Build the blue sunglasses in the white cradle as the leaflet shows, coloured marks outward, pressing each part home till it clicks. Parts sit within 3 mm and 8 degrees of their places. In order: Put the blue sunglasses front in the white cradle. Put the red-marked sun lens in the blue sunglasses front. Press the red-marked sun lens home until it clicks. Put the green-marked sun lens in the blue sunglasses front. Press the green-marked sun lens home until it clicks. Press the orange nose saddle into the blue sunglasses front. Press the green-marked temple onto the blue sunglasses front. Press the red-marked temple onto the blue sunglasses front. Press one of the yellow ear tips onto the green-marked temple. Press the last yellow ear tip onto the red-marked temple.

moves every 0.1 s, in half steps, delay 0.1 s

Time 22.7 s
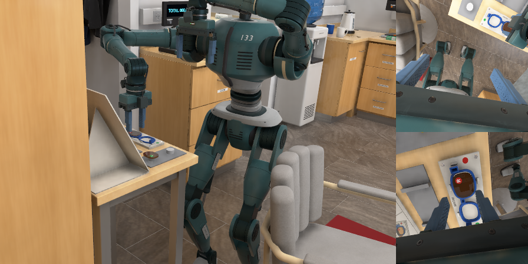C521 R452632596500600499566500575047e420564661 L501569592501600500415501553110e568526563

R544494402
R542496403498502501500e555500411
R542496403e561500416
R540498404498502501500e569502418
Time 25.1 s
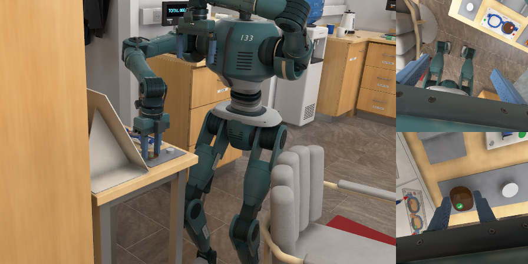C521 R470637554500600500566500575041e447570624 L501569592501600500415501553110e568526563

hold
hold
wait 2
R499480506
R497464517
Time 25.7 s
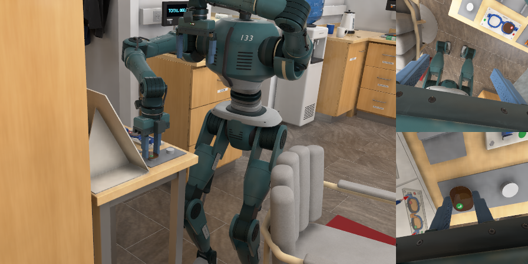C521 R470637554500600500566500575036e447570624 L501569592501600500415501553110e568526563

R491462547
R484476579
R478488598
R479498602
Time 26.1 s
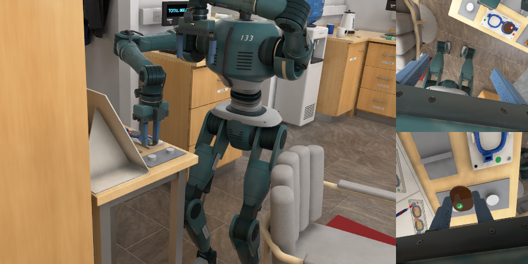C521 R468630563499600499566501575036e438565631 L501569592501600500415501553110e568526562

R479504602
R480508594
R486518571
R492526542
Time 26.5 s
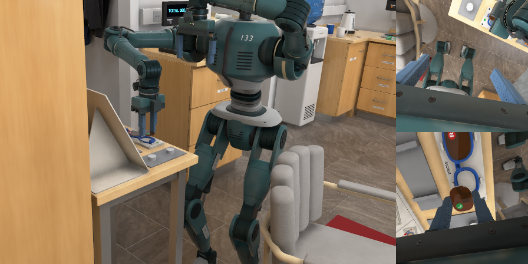C521 R464631586499600499566501575036e426564647 L501569592501600500415501553110e568526562

R497520517
R499508506
hold
hold
R499506498
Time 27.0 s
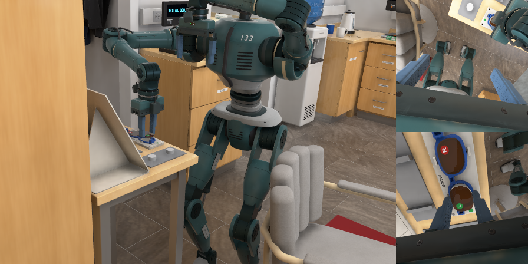C521 R463634589500600500566500575036e423566651 L501569592501600500415501553110e568526562

R499512498
R500514500
R500512500
R500512500
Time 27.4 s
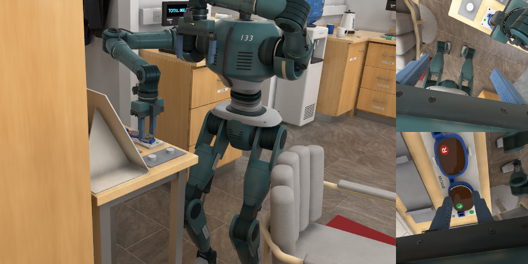C521 R463636589500600500566500575036e424566651 L501569592501600500415501553110e568526563

R500512500
hold
hold
hold
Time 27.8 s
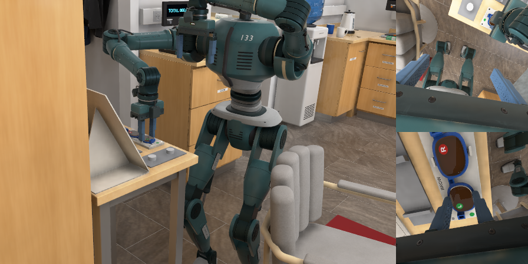C521 R463638589500600500566500575036e424567651 L501569592501600500415501553110e568526563

R500500500
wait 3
R500500500500500500510
R500500500500500500507
hold
hold
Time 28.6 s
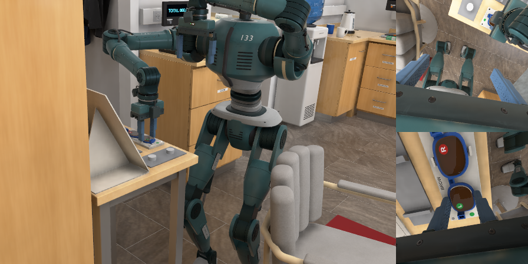C521 R463637589500600500566500575046e424567651 L501569592501600500415501553110e568526563

R500498500
R500494500
R500490500500500500478
hold
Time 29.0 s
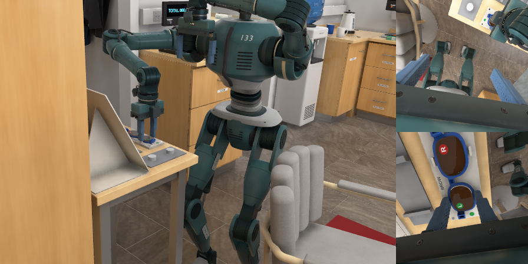C521 R463637589500600500566500575043e424567651 L501569592501600500415501553110e568526563

hold
hold
R500502500
R500508500
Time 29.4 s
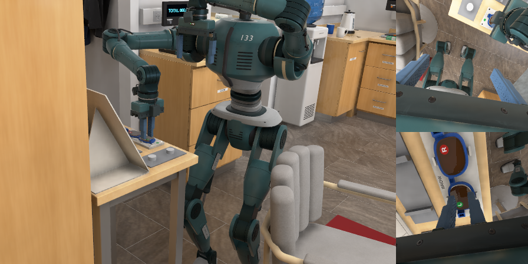C521 R463636589500600500566500575021e424567651 L501569592501600500415501553110e568526563

R500512500
R500514500
R500520500
R500526500
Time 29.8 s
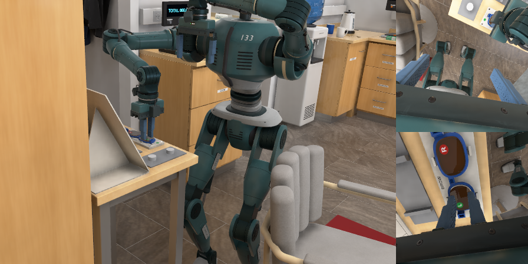C521 R463637589500600500566500575021e424567651 L501569592501600500415501553110e568526563

R500528500
hold
R500522500
R500512500
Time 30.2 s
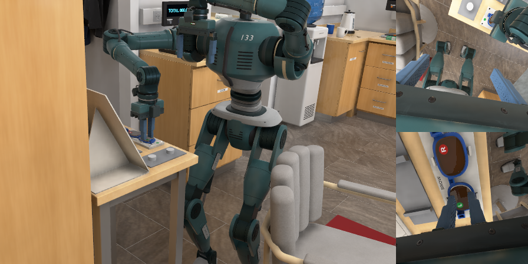C521 R463637589500600500566500575022e424567651 L501569593501600500415501553110e568526562

R500504500
hold
R500504500
hold
hold
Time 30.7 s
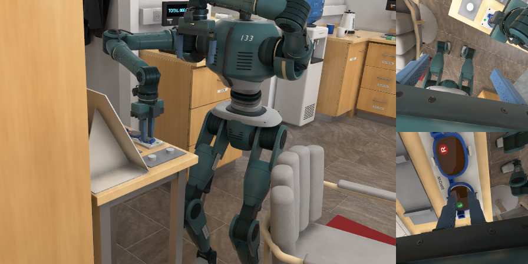C521 R463637589500600500566500575021e424567651 L501569592501600500415501553110e568526563

R496486505500492500508
R486470512500480500500
R466466528500458500500
R447476547502438499500
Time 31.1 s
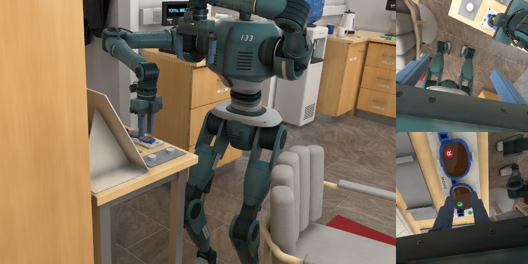C521 R461633591500600500558500582030e423566653 L501569592501600500415501553110e568526562

R440488554502426499500
R442496553502422499500
R447500549500420500500
R447500547500420500500e488494564
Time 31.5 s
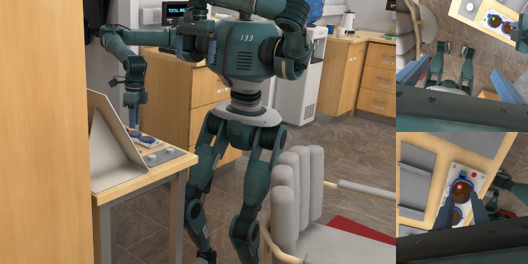C521 R450631601500600500515500599030e418564667 L501569592501600500415501553110e568526563

R445500548502420499500
R444500549502422499500
R443502554502424499500
R441502555502428499500
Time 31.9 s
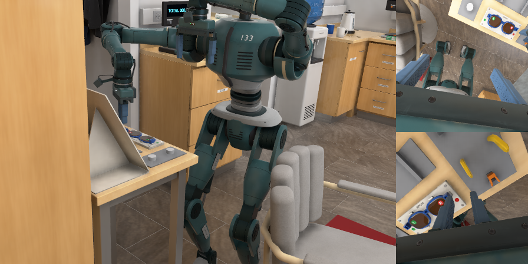C521 R437631612500600499452501588030e416564682 L501569592501600500415501553110e568526562

R449500545500444500500
R462500533500466500500
R481500518501484502500
hold
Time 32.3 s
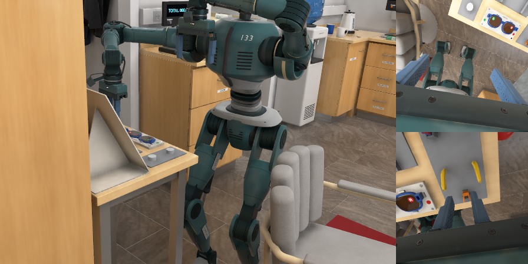C521 R428631621500600499425501566030e416565694 L501569592501600500415501553110e568526562

R499500498
hold
R500502500
R498510501
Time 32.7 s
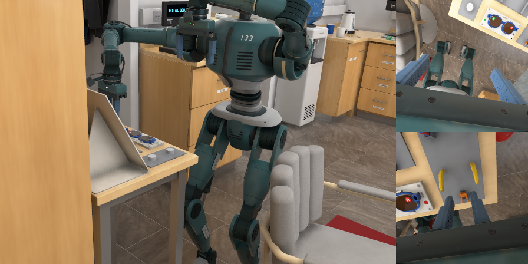C521 R427631621500600500425500566030e416565695 L501569592501600500415501553110e568526562

R498520501
R498528501
R500532500
R500528500
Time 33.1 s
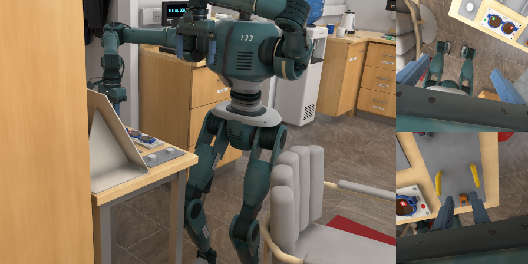C521 R427635621500600500425500566030e416566694 L501569592501600500415501553110e568526563

R500518500
R501510502
R500504500
hold
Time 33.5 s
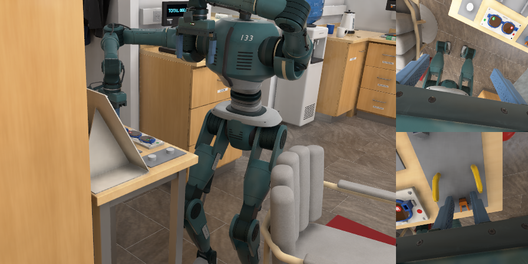C521 R427639621500600500425500566030e416567694 L501569592501600500415501553110e568526562

R500500500500500500470
hold
hold
hold
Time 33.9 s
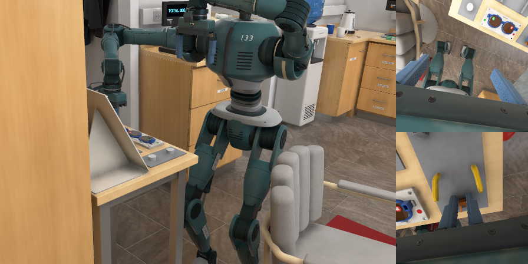C521 R427639621500600500425500566013e416567694 L501569592501600500415501553110e568526562

hold
hold
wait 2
R500480500
R502458496e500482500 Le500500500
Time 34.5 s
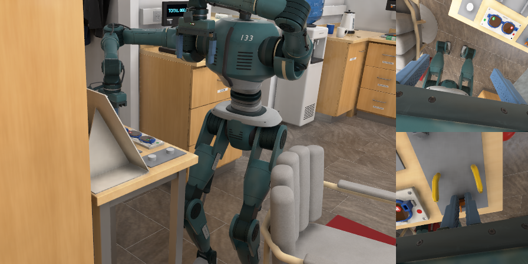C521 R427639621500600500425500566012e416567694 L501569592501600500415501553110e568526562

R518440480
R536440460502500499500
R554460441
R565484428
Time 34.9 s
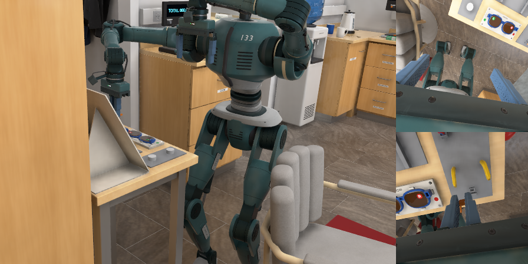C521 R432627616500600500425500566012e416563690 L501569592501600500415501553110e568526562

R571498424
R570500425e514490405
R566508427
R561518433
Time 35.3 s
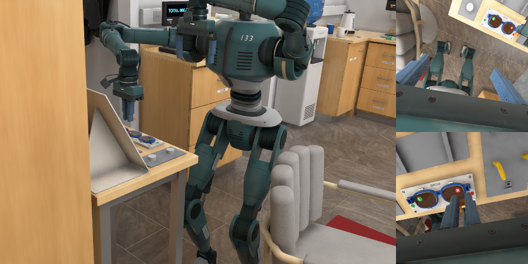C521 R447626600500600501425500566012e417562671 L501569592501600500415501553110e568526563

R541532457
R520536479
R504524495
R500508500
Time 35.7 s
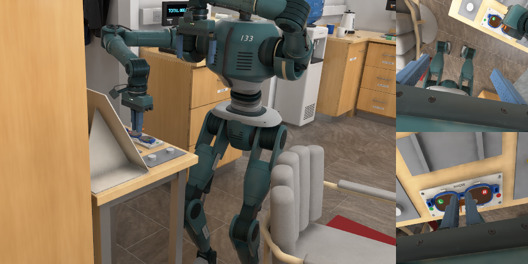C521 R454632592501600501425500566012e421564658 L501569592501600500415501553110e568526563

hold
hold
R499506498
R499512496
R501514497
